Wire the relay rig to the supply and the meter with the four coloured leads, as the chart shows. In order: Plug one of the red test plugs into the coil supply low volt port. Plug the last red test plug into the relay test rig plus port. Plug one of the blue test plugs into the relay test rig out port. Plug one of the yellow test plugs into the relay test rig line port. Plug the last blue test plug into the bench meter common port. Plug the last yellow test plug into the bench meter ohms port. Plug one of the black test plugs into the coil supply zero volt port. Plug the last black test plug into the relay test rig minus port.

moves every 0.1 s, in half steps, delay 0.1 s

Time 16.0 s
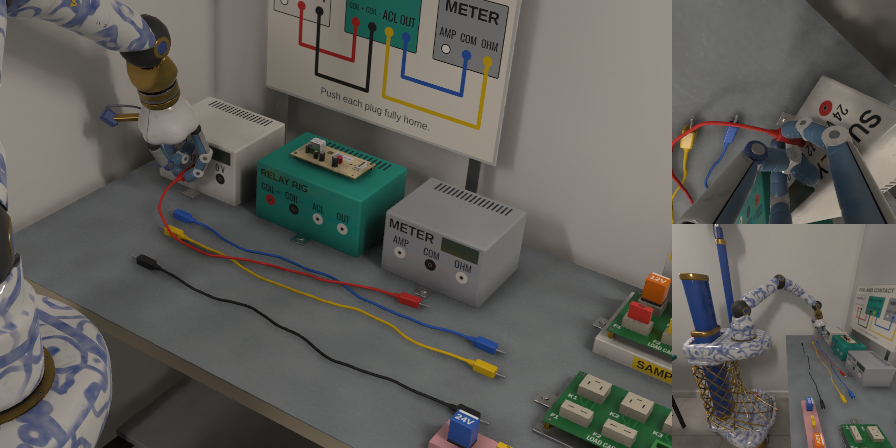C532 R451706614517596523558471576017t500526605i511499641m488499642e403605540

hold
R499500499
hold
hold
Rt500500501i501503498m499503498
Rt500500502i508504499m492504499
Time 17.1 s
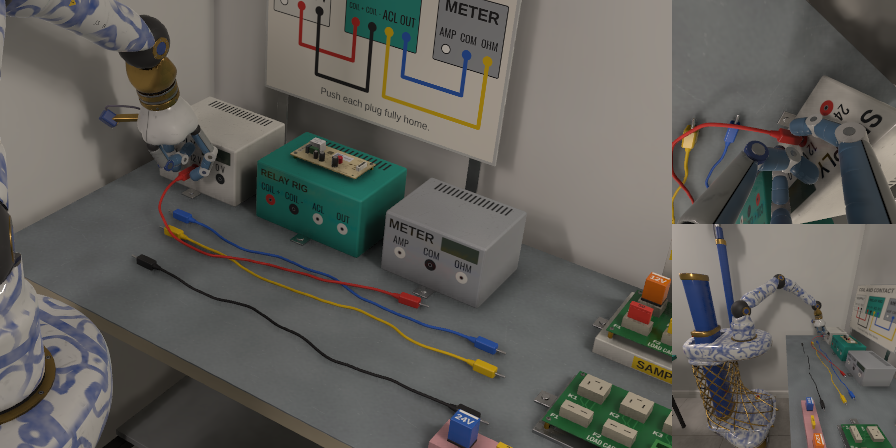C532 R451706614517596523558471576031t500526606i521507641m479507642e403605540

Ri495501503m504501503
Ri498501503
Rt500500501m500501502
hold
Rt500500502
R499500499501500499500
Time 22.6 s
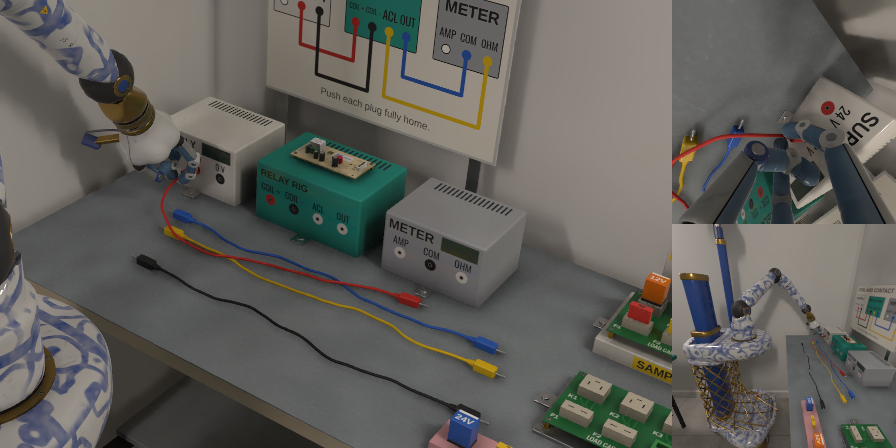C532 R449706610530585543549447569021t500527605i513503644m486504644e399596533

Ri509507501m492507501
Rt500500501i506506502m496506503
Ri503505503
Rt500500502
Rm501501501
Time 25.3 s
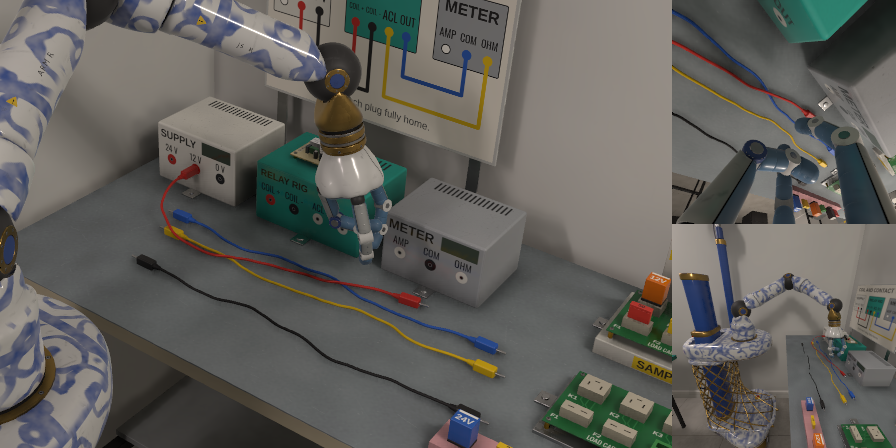C532 R522699549518598492591481463033t500527607i520511647m480512647e439609539

R528552478504514502500
R512540489
R503522497500500500500
hold
hold
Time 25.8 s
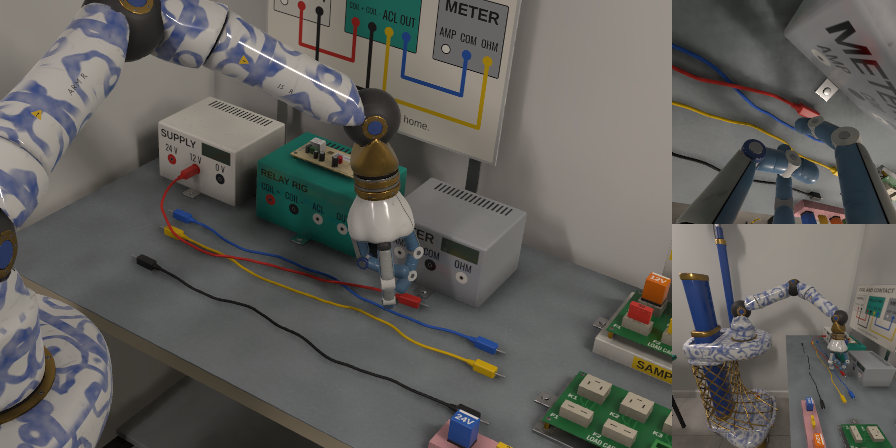C532 R528709545515599492587483454033t500527607i520511647m480512647e445614539

hold
Ri510507500
Ri511507500
Ri512507500
Ri513508500
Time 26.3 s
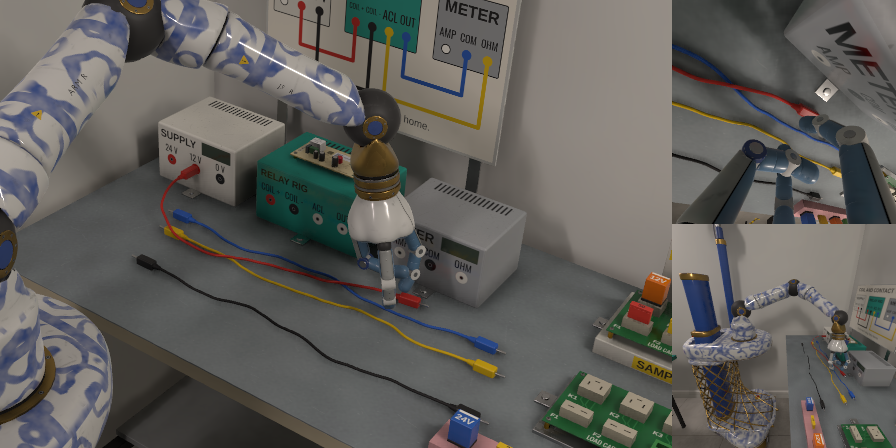C532 R528709545515599492587483454039t500527607i528516647m480512647e445614539

Ri512507500
hold
hold
hold
hold
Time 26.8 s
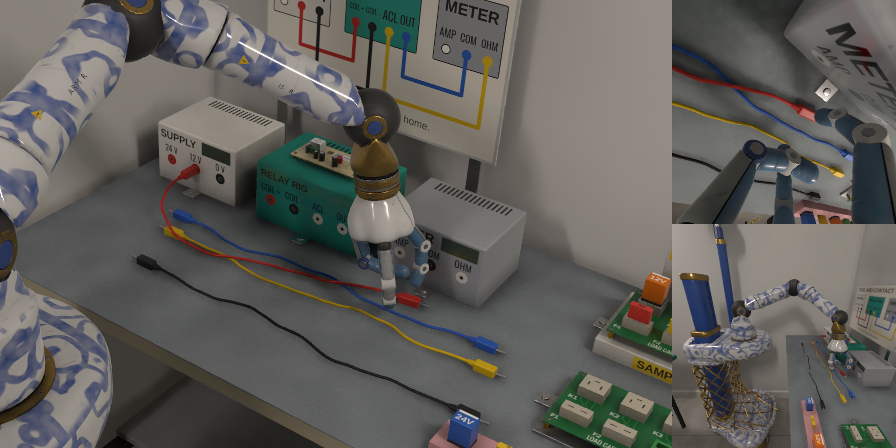C532 R528709545515599492587483454049t500527607i541524647m480512647e445614539

R503510506
R504518510
R504522507
R503518503
R501510501
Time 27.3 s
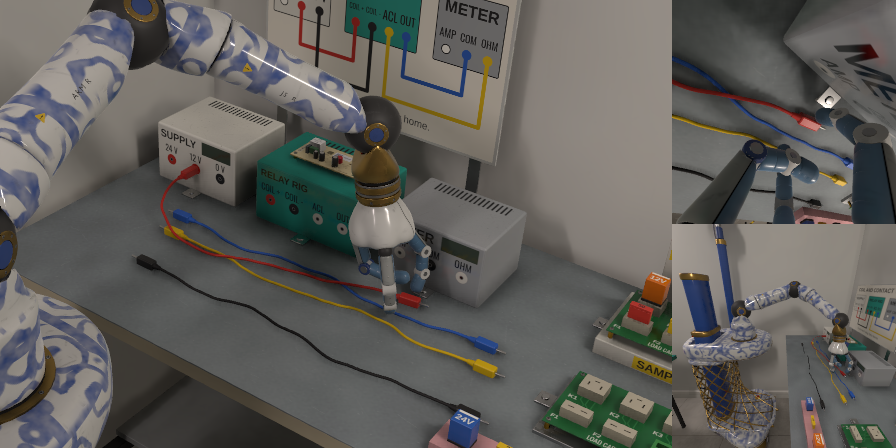C532 R529713546515599492587483454049t500526608i542524647m480512647e446617539

R500504500
hold
hold
Ri491495500
Ri488493501
Ri488493501
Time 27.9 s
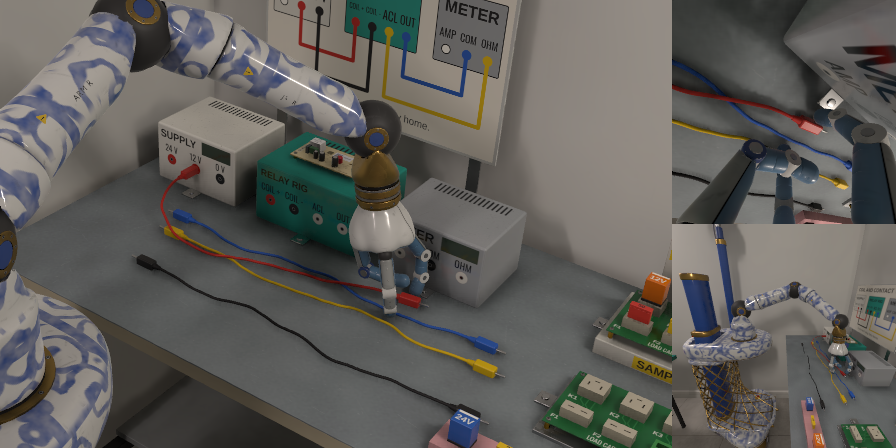C532 R529714546515599492587483454045t500526607i535521647m480512647e446618539

Ri488493500
Ri488493499
hold
hold
hold
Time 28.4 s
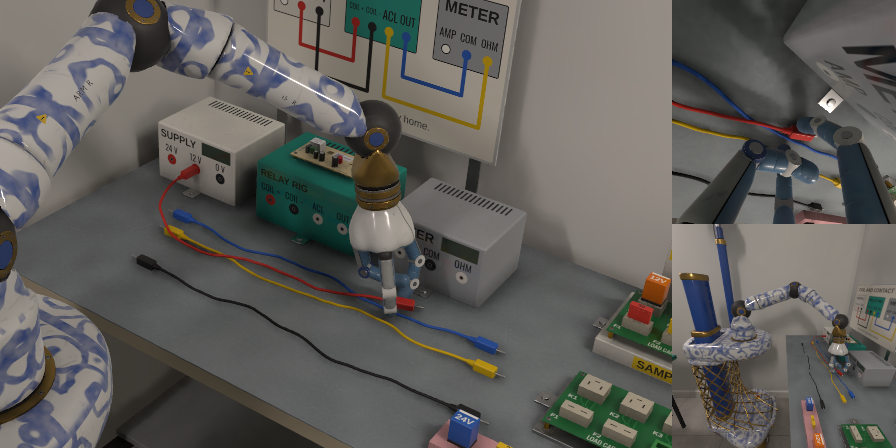C532 R529714546515599492587483454034t500527607i521512647m480512647e446618539

hold
hold
R503500503500488500500
R504498504499478499500
R507498505499476499500e501498499
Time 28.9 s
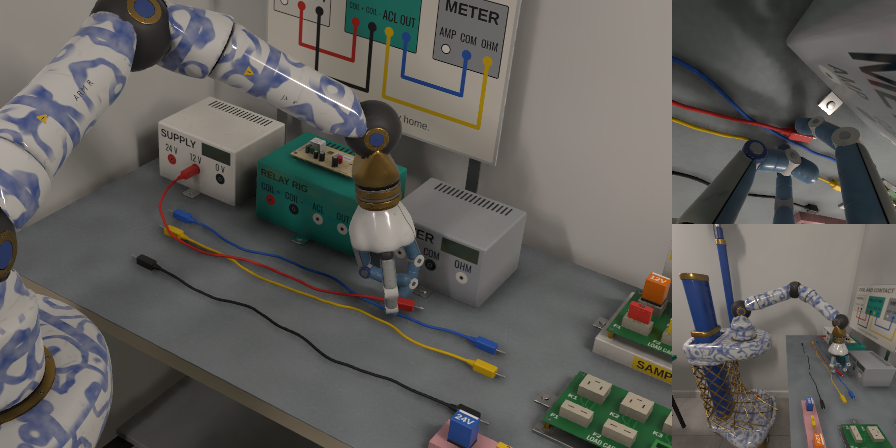C532 R529714547516598493591482462033t500527607i520512647m480512647e447617539

R504498504500478500500e503498497
hold
R500498500500496500500
hold
hold
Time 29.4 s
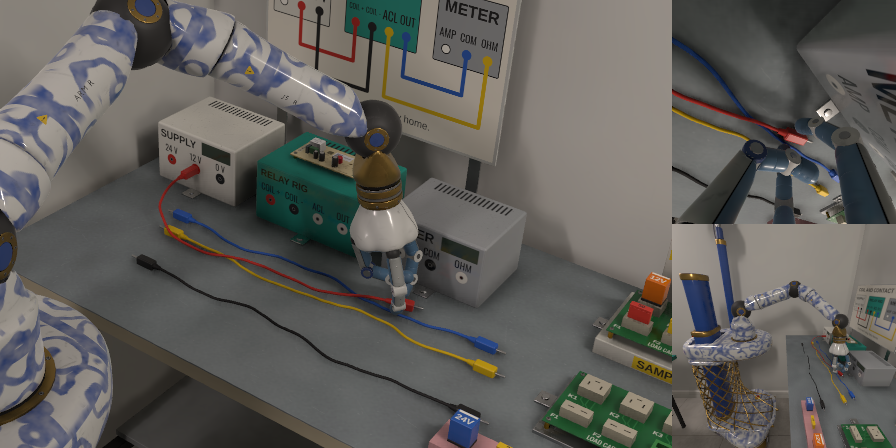C532 R530714547517598495594482471033t500526607i520512647m480512647e447616539

R500500503501498501500
R500500503501496501500
R500500503
R500500500500498500500
hold
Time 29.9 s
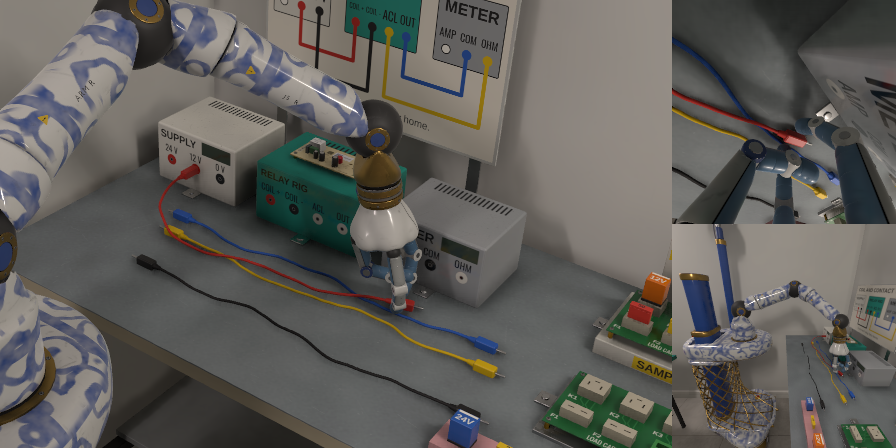C532 R530714548517599496595483473033t500527607i520512647m480512647e447616538

hold
Ri492495500m508495500
Ri484490492m516490492
Ri483490491m517490491
Ri484491490m517491490
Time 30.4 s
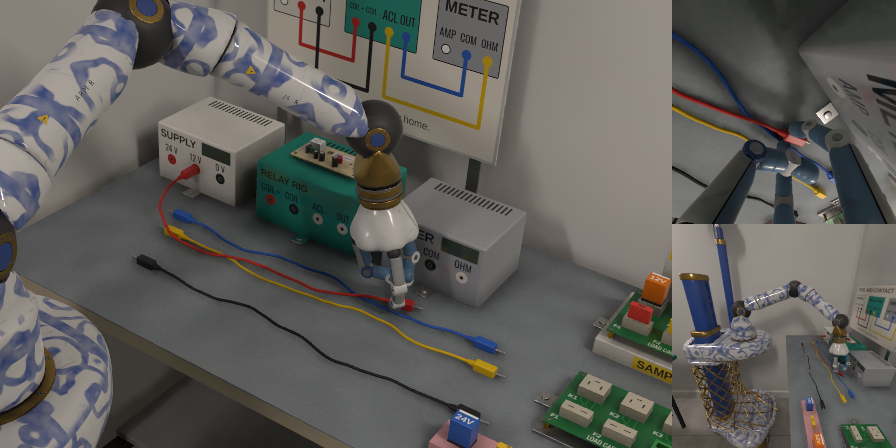C532 R530714548517599496595483473019t500527607i512504643m487505644e447616538

Ri482494489m518494489
Ri481497489m519497489
Ri482499489
Rt500500499i482500490
Rt500500498
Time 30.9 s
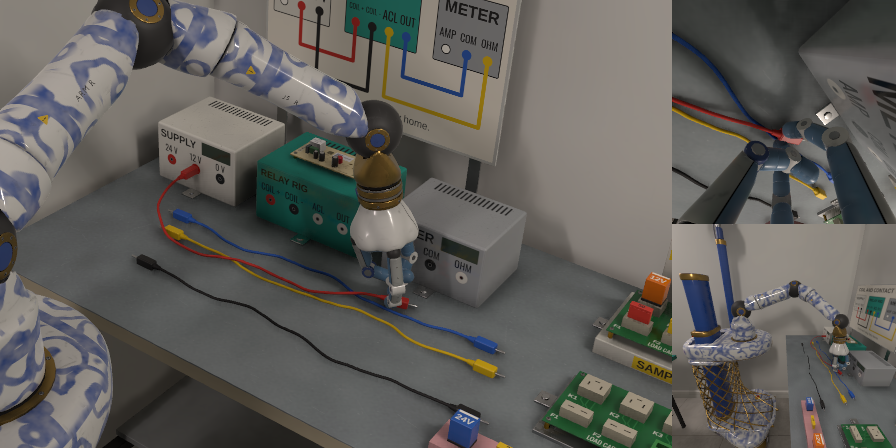C532 R530714548517599496595483473017t500526607i511501642m488502643e447616538

Rm518498490
hold
hold
R500478500
R499454499500498500500
R495428494500488500500
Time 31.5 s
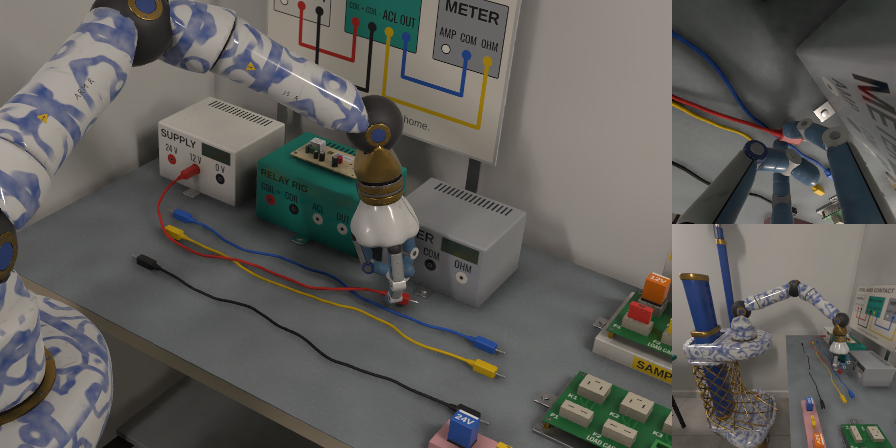C532 R530709548517599496595483474018t500527605i511501642m488502643e446613538

R488412492499478499500
R457436500499468496500e448438487
R427472514499460496500e431444492
R413492535499456496500e428452492
R411498547499454496500e433460490
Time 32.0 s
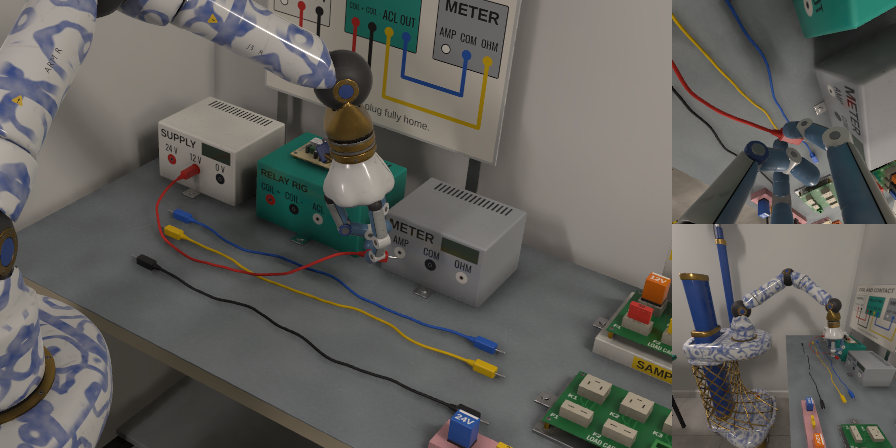C532 R516696551521598502598479505017t500527605i511501642m488502643e432597534

R412500554500454494500e438466488
R412502557500456494500
R415502557502456496500
R415500557502456496500
R415500557502456496500
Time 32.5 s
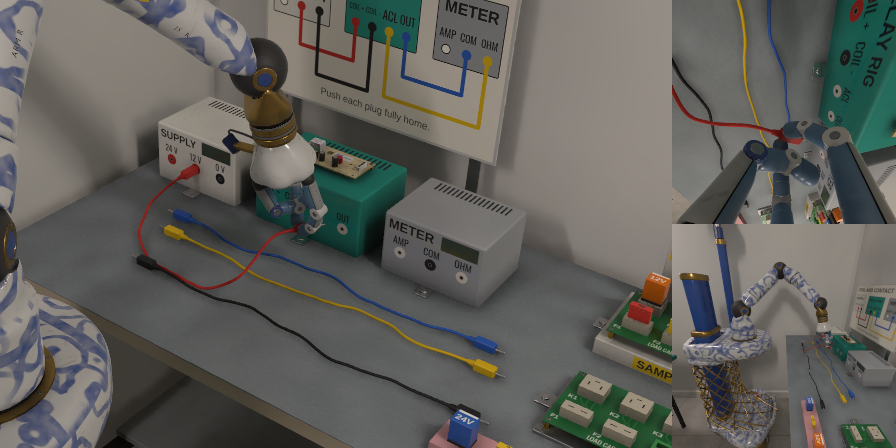C532 R492696566524596512586473544018t500527605i511501642m488502643e418589529

R416500559503456497500
R420500561504456499500e474486486
R431504561503458497500
R468526558503466497500
R510546547504474499500
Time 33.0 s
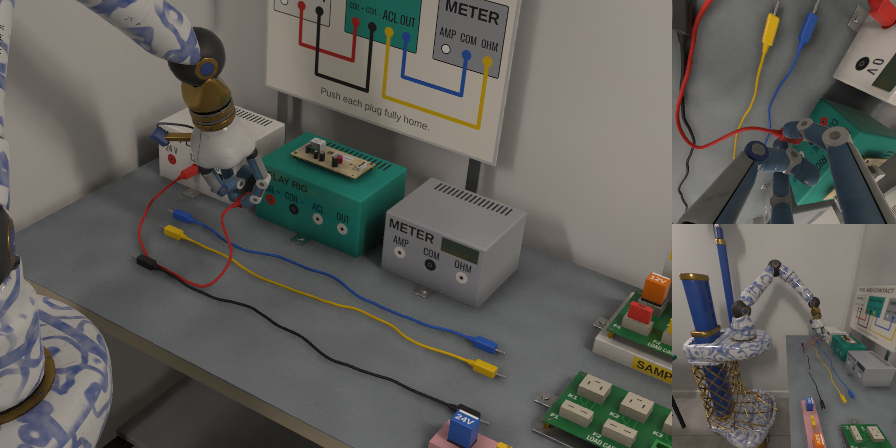C532 R474698583520595523562470572017t500527605i511501642m488502643e413588528

R526548533503486500500
R520534520
R509516510
hold
R501500499
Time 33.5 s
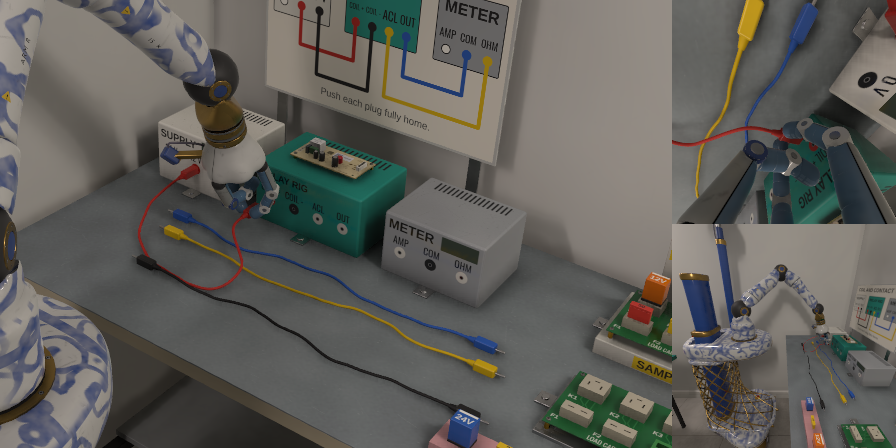C532 R478706588519595525557469576018t500527605i511501642m488502643e419593533

R501500499501500499500
hold
hold
R505498503
R509496508499502501500
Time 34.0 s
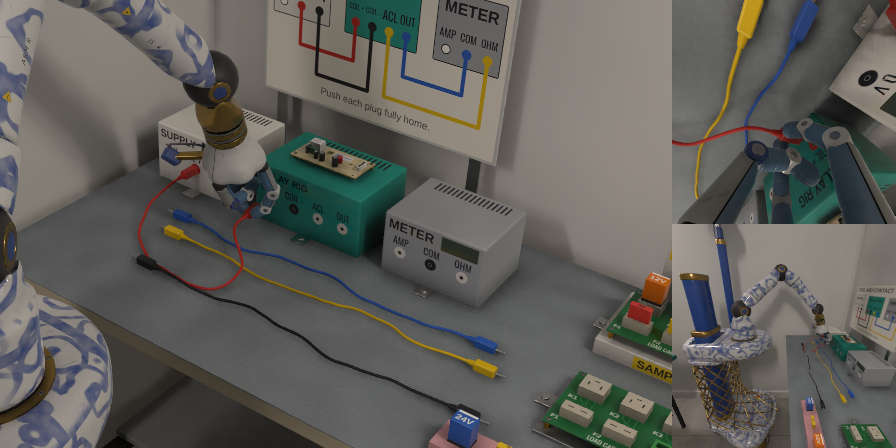C532 R478706588519595526557468576017t500527605i511501642m488502643e420593533

R511498509
R509500510
R509500510
R511498512
R510498515
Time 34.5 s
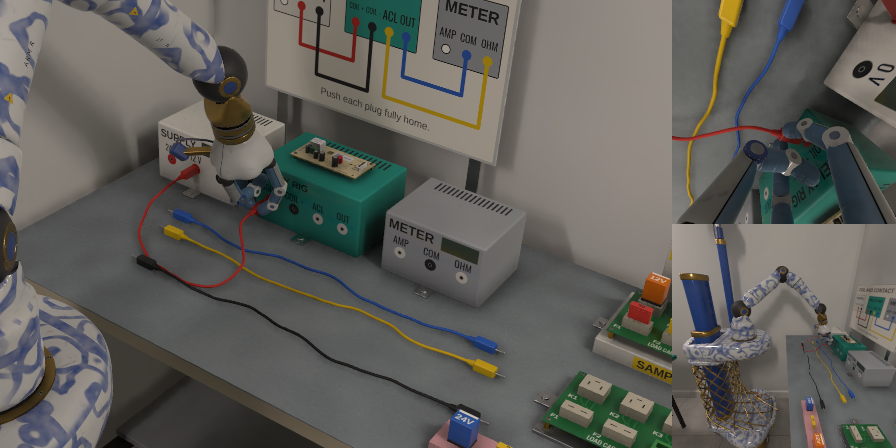C532 R481706591519595525558469576017t500527605i511500641m488501642e420596534

R510500515
hold
hold
R501500501
R499500499
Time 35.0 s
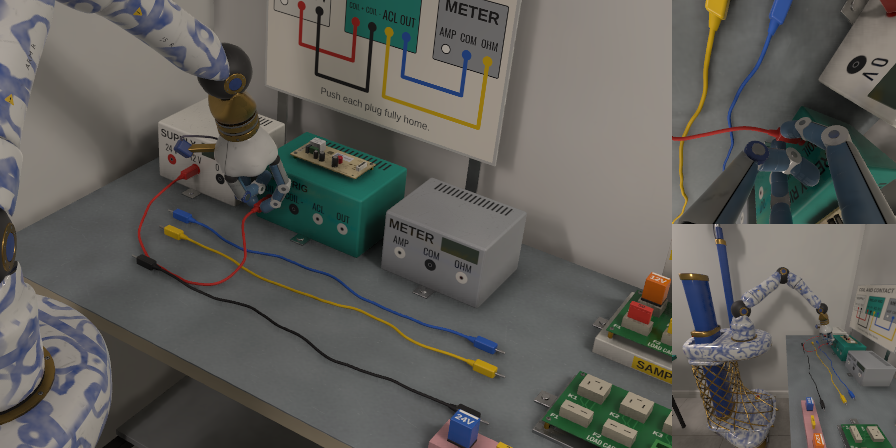C532 R482706592519595525558469576017t500527605i511498641m488500642e421597535

R497500497
hold
hold
hold
Rt500500502i508505499m492505499
hold
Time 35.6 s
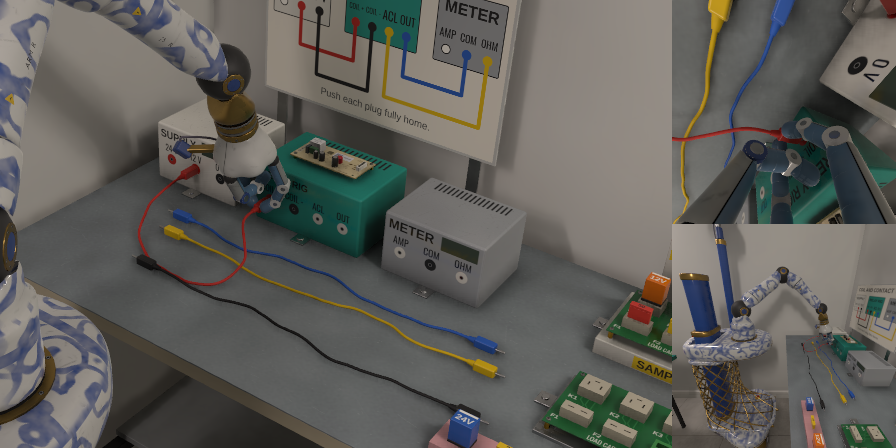C532 R482706592519595525558469575018t500527606i512500641m487502642e421596535

Ri508504498m492505498
Rt500500498i510507502m491506501
R500500500i503505505m498504504
Ri496503503m504501503
Ri493501503m507500503
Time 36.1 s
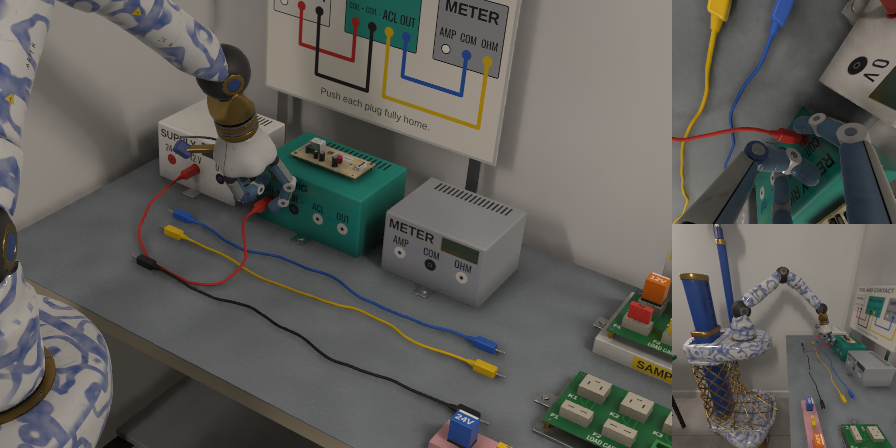C532 R482706592519595525558469575032t500527605i521509644m479509644e421596535

Ri496501503m504500503
Rt500500501
hold
Rt500500502
Rt500500502
R499500499504500499500
R492504491515498492500
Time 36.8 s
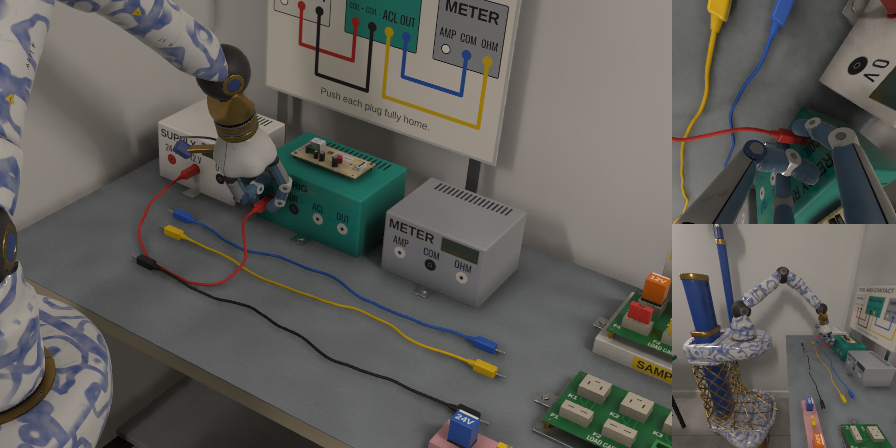C532 R482706592519595525558468575028t500527607i517510646m483509647e421596534

R487506479522494486500
R484506476521494484500
R488510478515498487500
R492506483513498491500
R496494493510498494500e600490441
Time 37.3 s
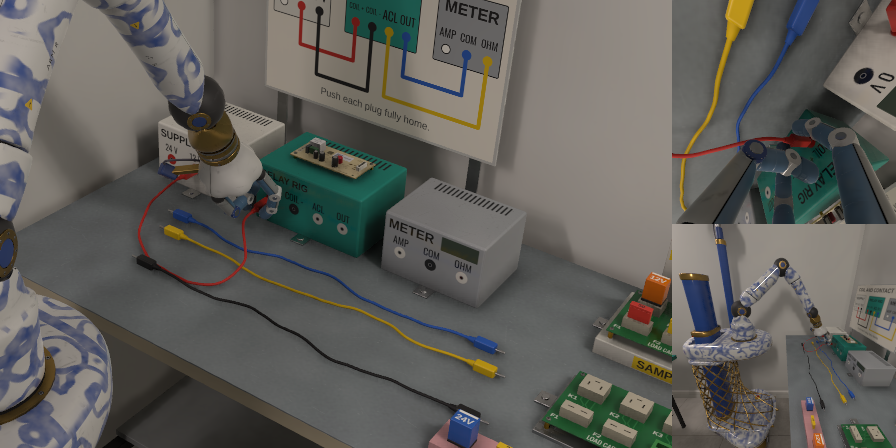C532 R479708587529587540551451571028t500527608i517510646m483509647e441586520

R497488503507498496500e546496470
hold
hold
Ri496498500m504499500
Ri488493497m513494497
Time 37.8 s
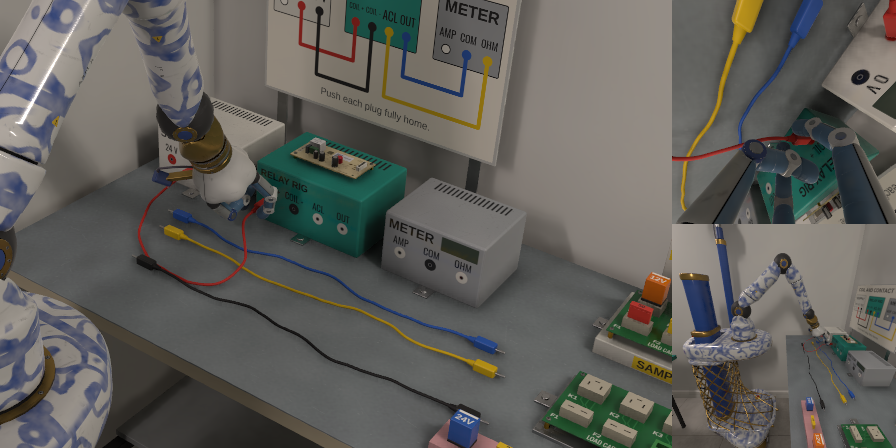C532 R478707587531585544549447569028t500527608i517510646m483509647e447586517

Ri488493496m513493496
Ri488493495m512493495
Ri487493494m514492493
Ri486494493m514493492
hold
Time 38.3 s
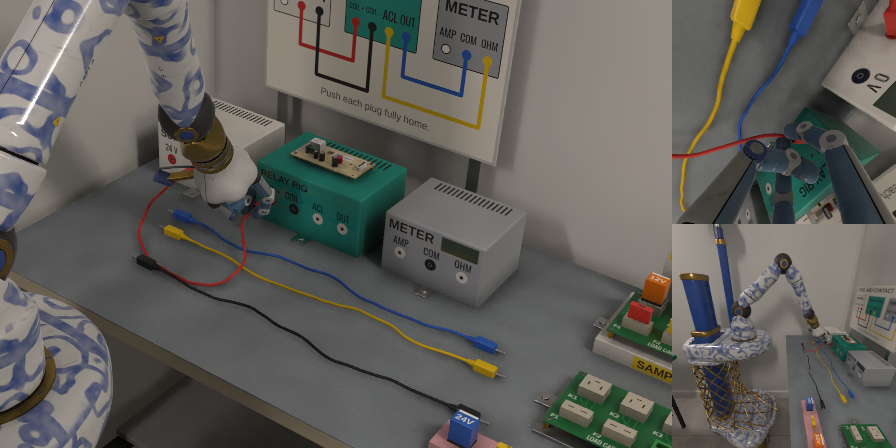C532 R478707587531585544549447569014t500527608i508503645m491503645e447586517

Rt500500498i487496493m514495492
Rt500500497
Ri488497494
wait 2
R503500503
R507498507
R510498515
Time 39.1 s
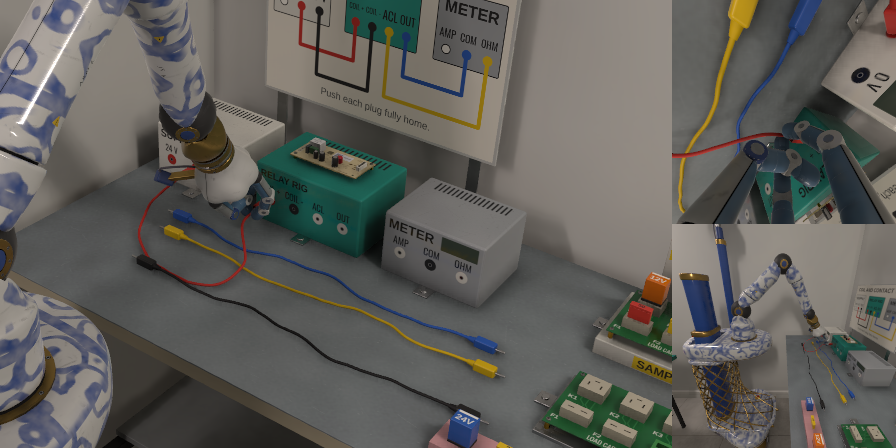C532 R479707588530585544549447569013t500527605i508500645m491500645e446586517

R514498519
R516498524
R518496527
R521496530i488508498m513507497
R521494530i488508498m514508497
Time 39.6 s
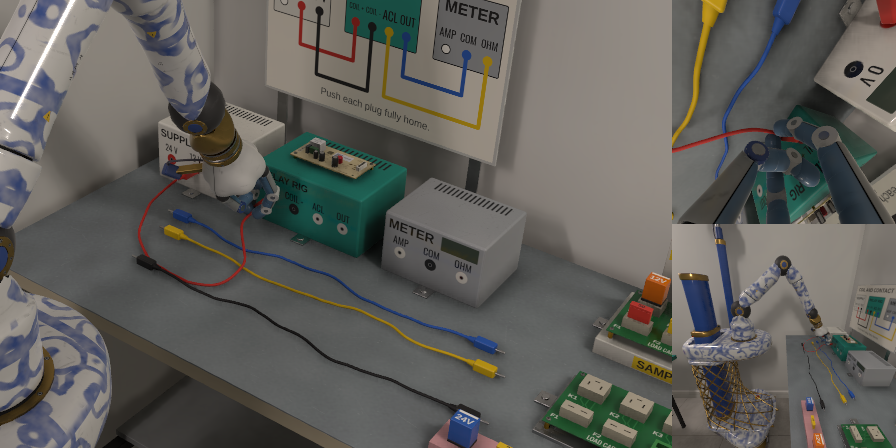C532 R481706592530585543549448569021t500527605i509488641m492488640e440587522

R522494528m514510497
R522496528
R516498524t500500501
hold
hold
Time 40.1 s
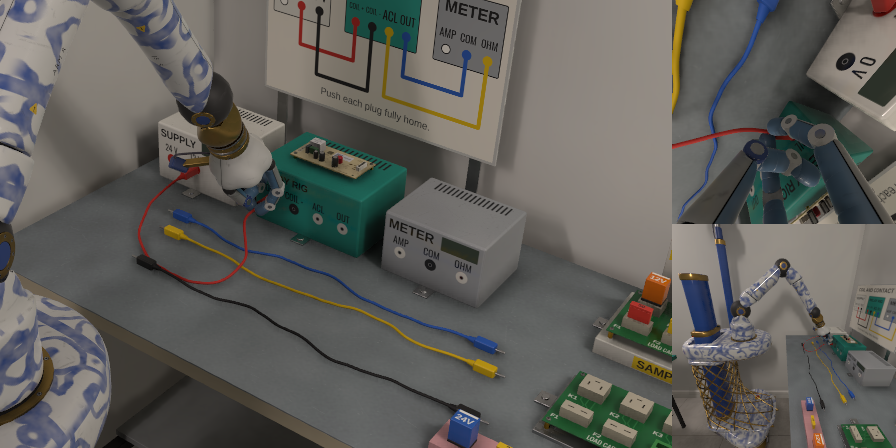C532 R483705594529585543549448570027t500527606i508484638m492484638e435589526

hold
R509502513
R505502506
R500504497
R496504493e547494472
R492504488e544494471
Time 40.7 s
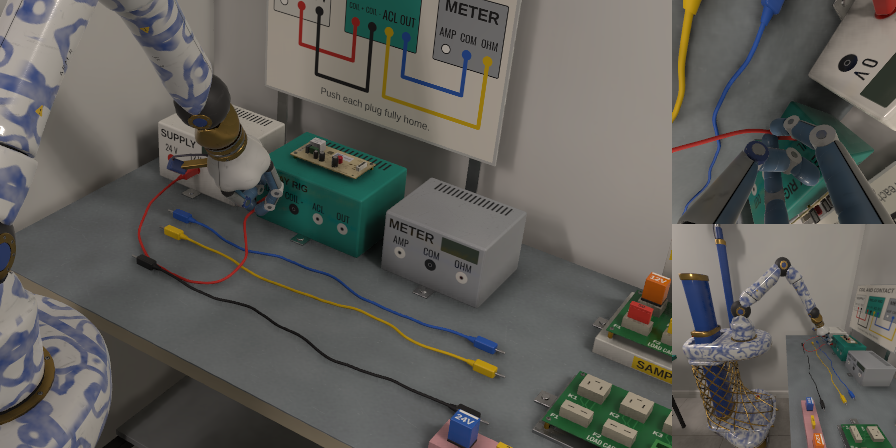C532 R482705592530585543549447569020t500527606i509490642m492490641e441587521

R488502487e535494477
R489502488i487503495m514502494e524496482
R492500491t500500501i487498493m514498492e515498487
R493500493i487495493m515495491e507498493
Rt500500502i487494492
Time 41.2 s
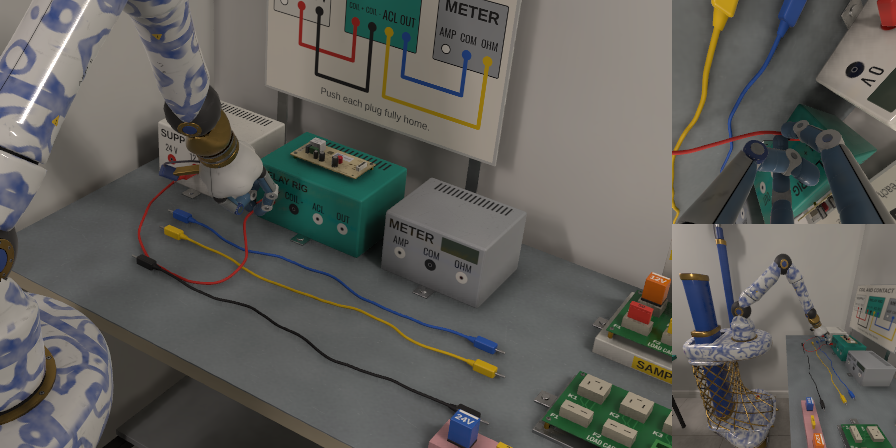C532 R480706589531584544549446569013t500527606i508500645m493500644e446586517

Rt500500501
Rt500500498m514495491
Ri504502499m495503500
Ri508505500m492505500
Ri508505499m492505499
